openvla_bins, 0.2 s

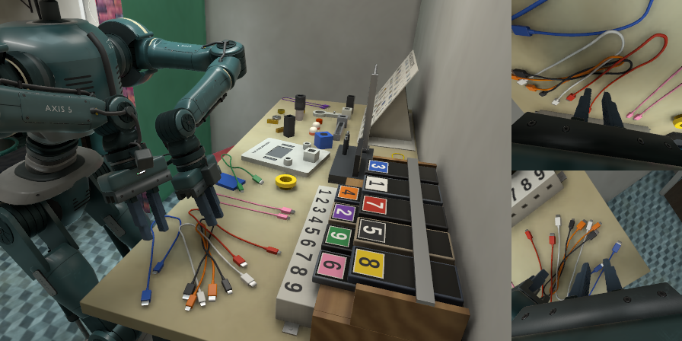R -182 105 673, 27 94 21, -63 34 -69, 24. L -88 98 801, 33 89 31, 35 -42 84, 21. Base. Camera 503, 1 -89 -45

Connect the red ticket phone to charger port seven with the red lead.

127 132 118 125 154 137 56 128 132 118 127 132 125 49 128 128 128
